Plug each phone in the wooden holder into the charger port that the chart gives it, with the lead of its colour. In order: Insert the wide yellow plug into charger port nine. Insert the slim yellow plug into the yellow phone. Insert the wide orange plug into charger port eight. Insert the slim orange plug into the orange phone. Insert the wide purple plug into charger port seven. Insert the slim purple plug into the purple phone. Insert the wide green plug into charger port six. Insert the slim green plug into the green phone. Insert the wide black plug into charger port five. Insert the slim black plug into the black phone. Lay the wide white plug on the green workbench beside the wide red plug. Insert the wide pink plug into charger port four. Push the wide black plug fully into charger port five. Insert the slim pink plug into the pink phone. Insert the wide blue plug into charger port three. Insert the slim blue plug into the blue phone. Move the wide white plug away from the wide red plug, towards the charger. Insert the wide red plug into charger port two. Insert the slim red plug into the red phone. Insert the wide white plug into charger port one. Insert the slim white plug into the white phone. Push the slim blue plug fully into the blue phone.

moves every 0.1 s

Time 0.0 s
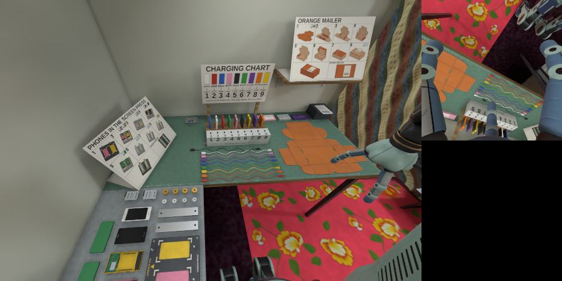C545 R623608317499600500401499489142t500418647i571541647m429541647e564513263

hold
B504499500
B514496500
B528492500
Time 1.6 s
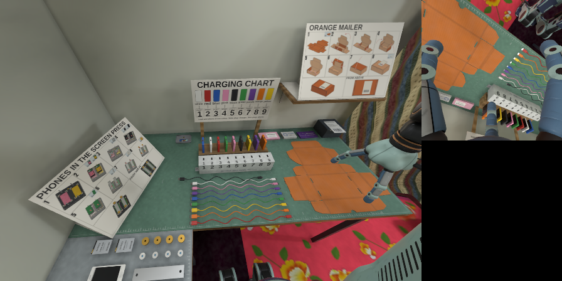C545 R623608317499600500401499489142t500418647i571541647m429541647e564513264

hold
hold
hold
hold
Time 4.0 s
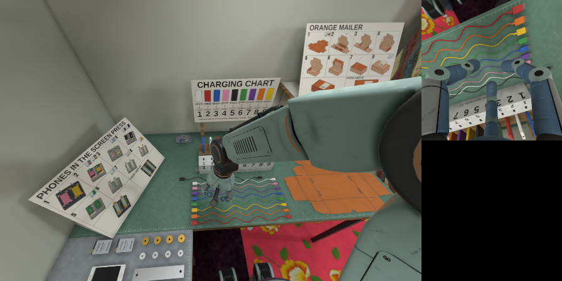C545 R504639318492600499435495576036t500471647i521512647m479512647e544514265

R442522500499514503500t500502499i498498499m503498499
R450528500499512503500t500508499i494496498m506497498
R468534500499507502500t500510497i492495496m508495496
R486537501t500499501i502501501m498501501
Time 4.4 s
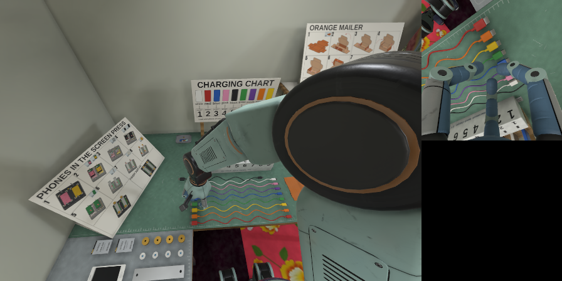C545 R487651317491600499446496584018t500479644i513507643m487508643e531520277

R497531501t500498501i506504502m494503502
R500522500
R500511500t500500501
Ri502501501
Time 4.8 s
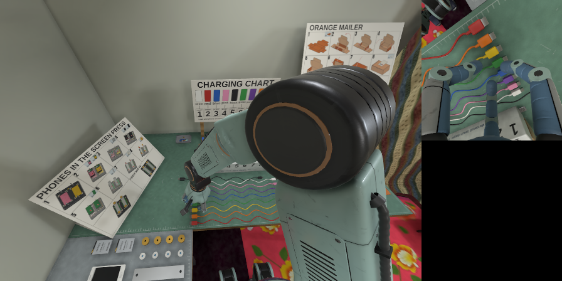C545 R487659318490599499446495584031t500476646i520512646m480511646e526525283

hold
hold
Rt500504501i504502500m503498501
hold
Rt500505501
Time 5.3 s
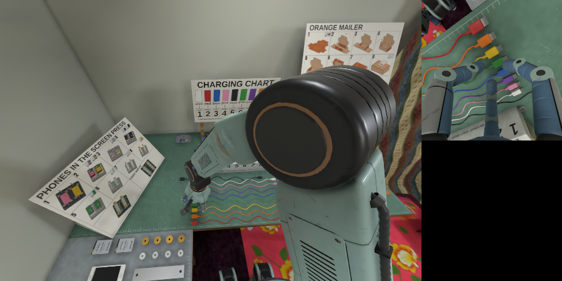C545 R487659318490599499446495584030t500479648i524514647m482510647e526525283

Rt500506499i504502500m503498500
Ri504503500m504498500
Ri504503500m504498500
Ri503502500
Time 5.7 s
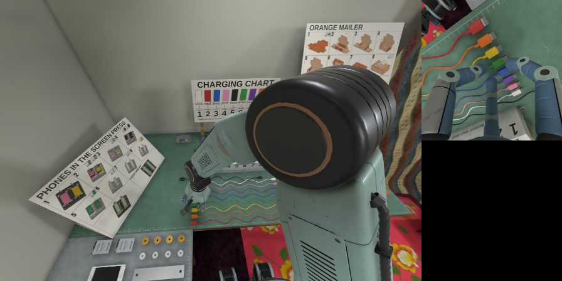C545 R487659318490599499446495584027t500484647i528516647m486508647e526525283

hold
hold
R504513495
R508526492501500500500
R506525493
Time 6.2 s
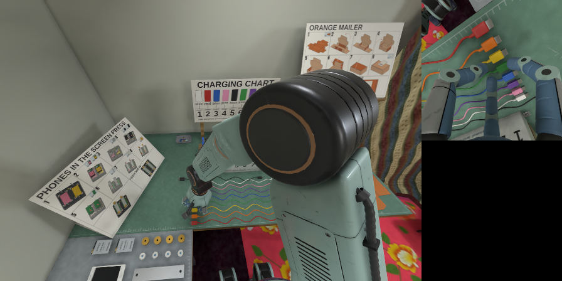C545 R488663316490599499446495584027t500484647i529517647m487508647e525527285

R503516496
R501510498
R500507500
R499504501
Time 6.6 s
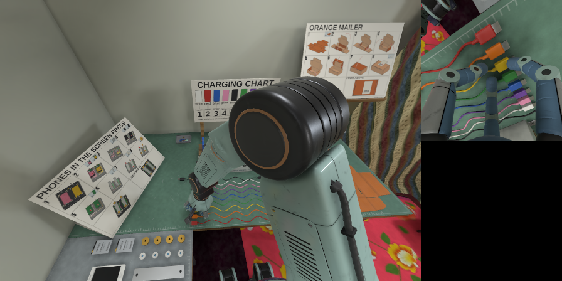C545 R489670315490599500446494584027t500484647i529517647m487508647e522530288

R498502500
R498502500
R498502500
R498502500
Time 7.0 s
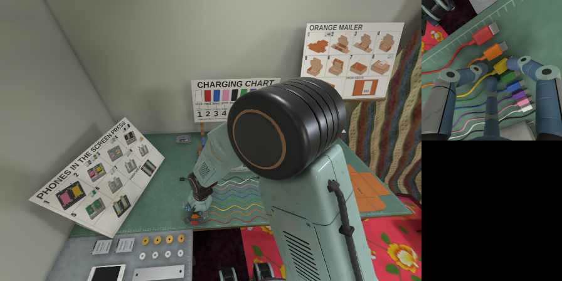C545 R488670315489599500446494584026t500484647i529516646m487508647e522530288

hold
hold
hold
Rt500505500m504498499
hold
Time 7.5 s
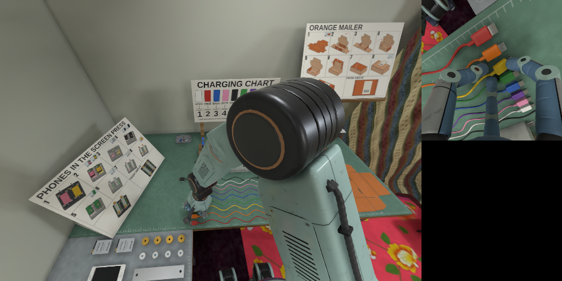C545 R488670315489599500446494584023t500487647i528516646m488507647e522530288

Rt500505500m504498499
Rt500507498m504497499
Rt500507498m504497499
Rm504497499
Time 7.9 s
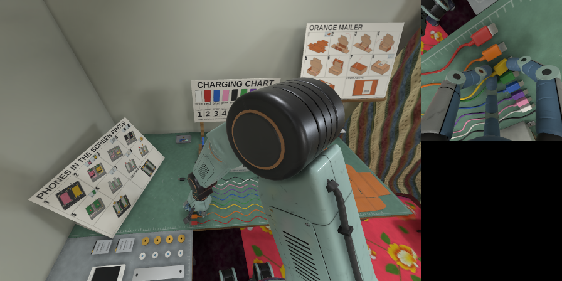C545 R488670315489599500446494584018t500492646i529516646m491505646e522530288

Rt500505498m505497498
Rt500506497m506496497
Rt500508496m507496496
Rt500509496
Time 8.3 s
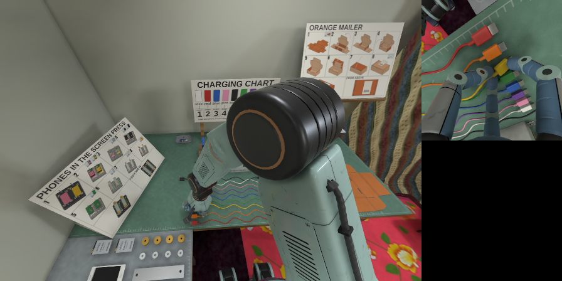C545 R488670315489599500446494584017t500495645i529517646m492506646e522530288

Rm506495496
hold
hold
hold
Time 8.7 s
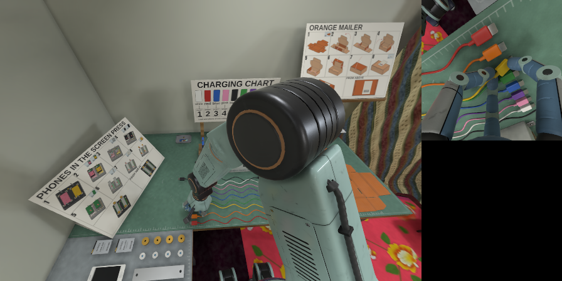C545 R488670315489599500446494584016t500497645i530517646m492506646e522530288

R499502499t500496502i497498500m499499500
R498502499
R497502499i497498501
R497501500i497498501
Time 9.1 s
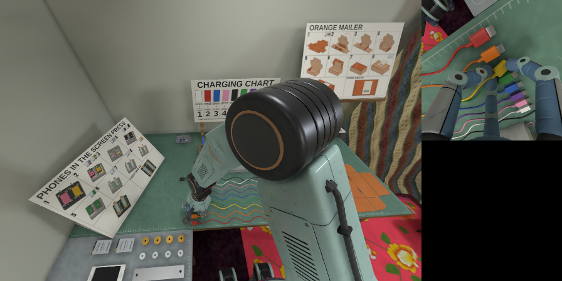C545 R487670315489599500446494584017t500493647i527516646m489505647e521530288

R497501500i497498501
Ri497498501
R498501499i496498501
R498500500
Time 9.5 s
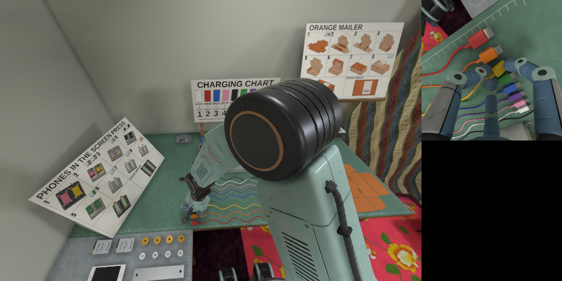C545 R486670315489599500446494584017t500491647i524515647m489505647e521530288

R499498500i496497500
R499496500i495496499
R499493500i494496499
R500491500500500499500t500504498i496497498m504498498
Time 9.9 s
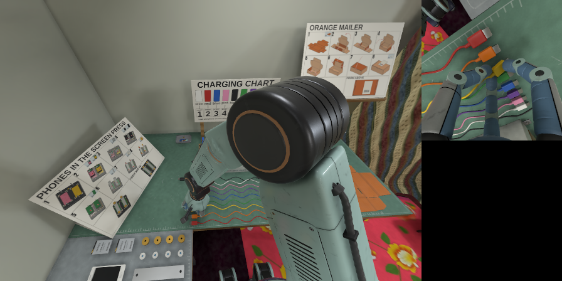C545 R486668315490599500446494584015t500491647i523514648m490506647e522529287

R501492500500500493500t500508496i491494496m509495495
R501495500500500486500t500512494i485491493m514492492
R502495500501500479500t500512494i484490493m514492492
R503495500502500474500i484490492m513492492
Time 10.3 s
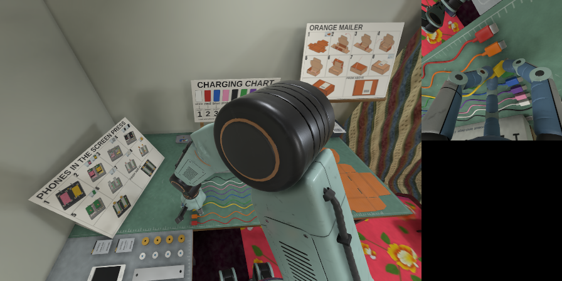C545 R487665315514599501446507584012t500494646i523514648m493505646e518530285

R504494501502501472500
R505495501502501471500
R506499500502500472500
R506502500502500472500
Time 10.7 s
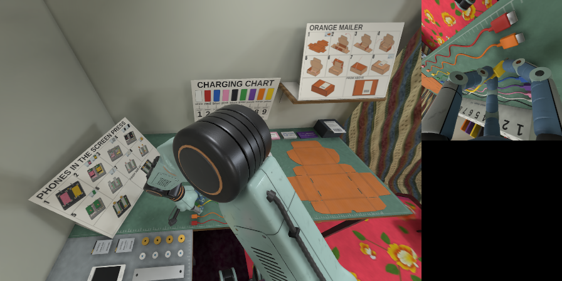C545 R491663315553585503453526585011t500494646i523514648m493505646e505539286

R506502500501500476500
R505502499501500482500
R503501499501500489500
hold
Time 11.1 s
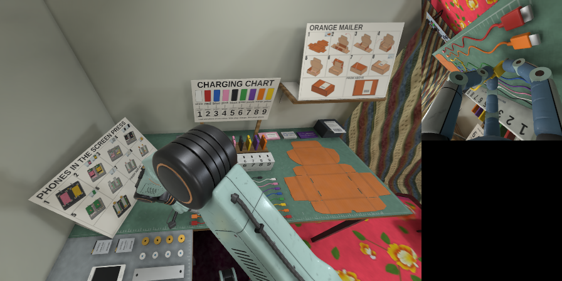C545 R493663315571571504460535585011t500494646i523514648m493505646e495549288

hold
hold
R500503500
R500506500
R500507500
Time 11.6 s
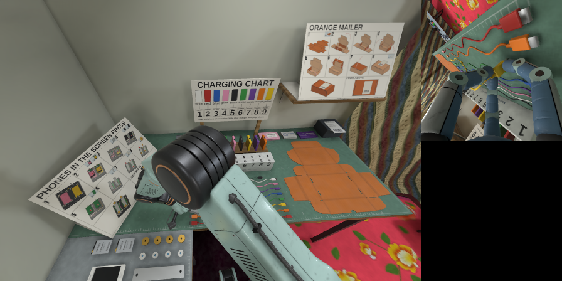C545 R493664315571571504460535585011t500494646i523514648m493505646e494550288

R499506500
R497505500
R496505500
R494506500499500503500
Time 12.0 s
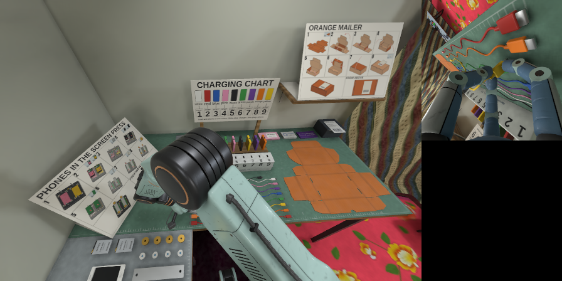C545 R492665315571570504461535585011t500494646i522513647m492504645e493551289

R494506500499500508500
R497503500499500515500
R501499500499500522500t500507496i493496497m508495495
R503498500499500526500t500509495i492495496m510494494
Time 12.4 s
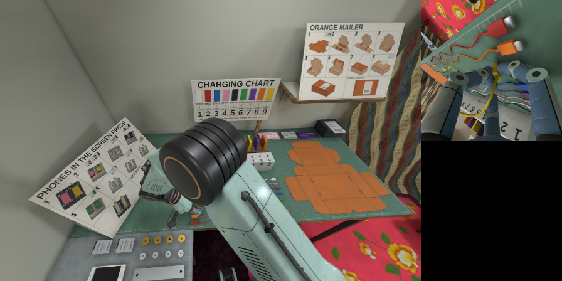C545 R491667315555583503454527585003t500495645i516509644m495504645e500544288

R503499500499500526500
R503499500498500526500
R503499500498500524500
R503499501499500515500
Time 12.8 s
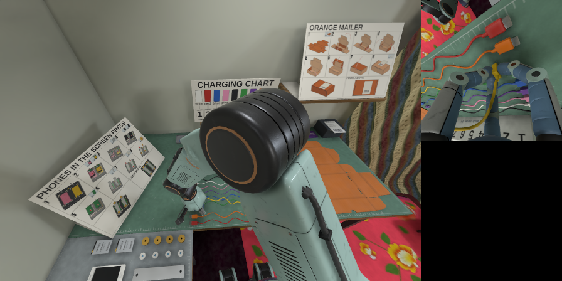C545 R491667315520598501447510584004t500495646i516509644m494504645e515532286

hold
hold
hold
R500500500
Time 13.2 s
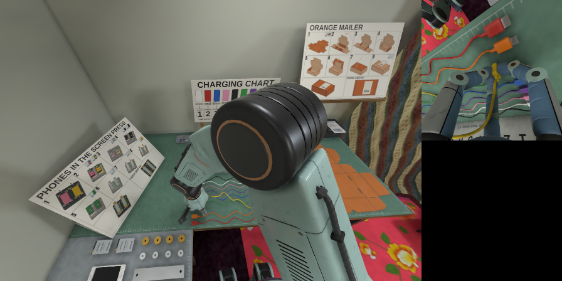C545 R491667315515599501447508584004t500495646i515508644m494504645e517531286

hold
hold
R500498500t500516490i484491491m519488486
R500493500t500520487i479488487m524485481
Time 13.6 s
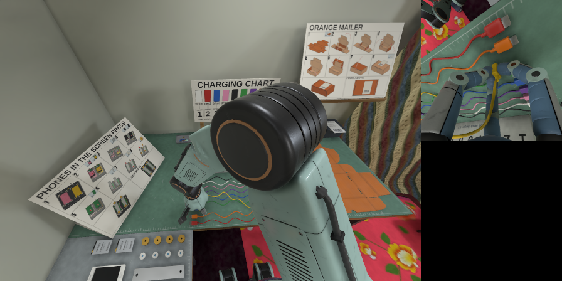C545 R491666315516599501447508584003t500495646i515508644m494504645e517531285

R501482500t500521486i478488486m524485480
R503470500500500501500i477487485m525485479
R510457500500499502500t500522485i477487484m525484478
R519448501500500502500t500522484i476486483m526484477
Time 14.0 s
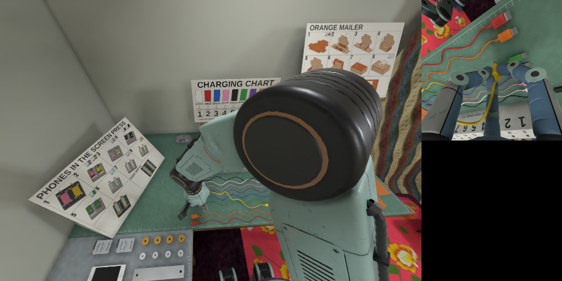C545 R493654315514599501446506584002t500496645i515508644m495504645e525523279

R524445501500500502500t500523484i475486483m527483476
R527444501500500503500t500524483i474486482m527483475
R531447502500500503500i474485481m528482474
R535451502500500502500
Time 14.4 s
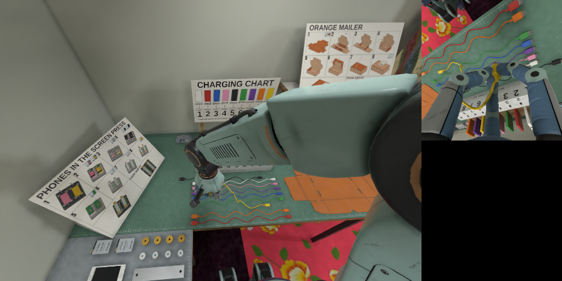C545 R503633315509600502446503584002t500496645i514508644m495504645e542513263

R542455503500500502500
R546460503500500502500
R548462503500500502500
R549463503500500501500
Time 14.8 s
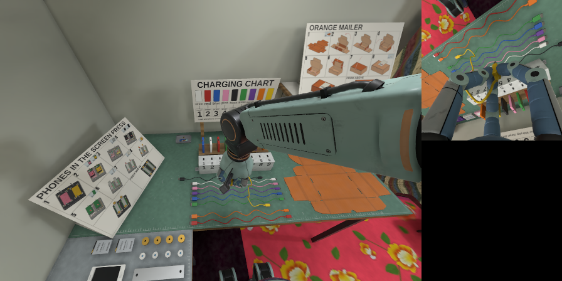C545 R523612317503600503446500584002t500496645i514508643m495504645e554509245

R550464503500500500500
R551465503
R551467504
R554469504
